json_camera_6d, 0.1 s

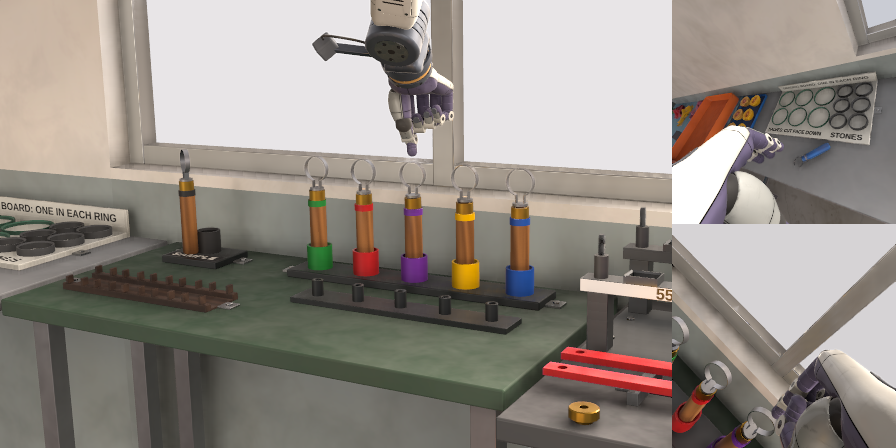R 107 -105 1469, 9 91 41, 27 -41 87, 0, tips 21 44 80, 17 48 124, 6 44 74, -10 40 66, -22 38 60. L -616 -225 1447, 3 98 22, 23 20 -95, 96, tips 15 12 123, 21 -106 124, 4 -106 125, -13 -107 122, -28 -104 102. Base. Camera 1220, -3 -98 -22
{"right": {"position": [0.107, -0.105, 1.469], "rotation": [-0.958, -0.032, 0.286, 0.273, -0.414, 0.868], "gripper": 0.000, "thumb": [0.021, 0.044, 0.080], "index": [0.017, 0.048, 0.124], "middle": [0.006, 0.044, 0.074], "ring": [-0.010, 0.040, 0.066], "little": [-0.022, 0.038, 0.060]}, "left": {"position": [-0.616, -0.225, 1.447], "rotation": [0.974, -0.081, 0.213, 0.225, 0.203, -0.953], "gripper": 0.096, "thumb": [0.015, 0.012, 0.123], "index": [0.021, -0.106, 0.124], "middle": [0.004, -0.106, 0.125], "ring": [-0.013, -0.107, 0.122], "little": [-0.028, -0.104, 0.102]}, "base": [0.000, 0.000, 0.000]}

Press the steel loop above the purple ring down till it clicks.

{"right": {"position": [0.109, -0.092, 1.473], "rotation": [-0.957, -0.030, 0.288, 0.274, -0.413, 0.868], "gripper": 0.000, "thumb": [0.021, 0.044, 0.081], "index": [0.017, 0.049, 0.125], "middle": [0.006, 0.044, 0.074], "ring": [-0.009, 0.041, 0.066], "little": [-0.022, 0.038, 0.060]}, "left": {"position": [-0.616, -0.225, 1.447], "rotation": [0.974, -0.081, 0.213, 0.225, 0.203, -0.953], "gripper": 0.096, "thumb": [0.015, 0.012, 0.123], "index": [0.021, -0.106, 0.124], "middle": [0.004, -0.106, 0.125], "ring": [-0.013, -0.107, 0.122], "little": [-0.028, -0.104, 0.102]}, "base": [0.000, 0.000, 0.000]}
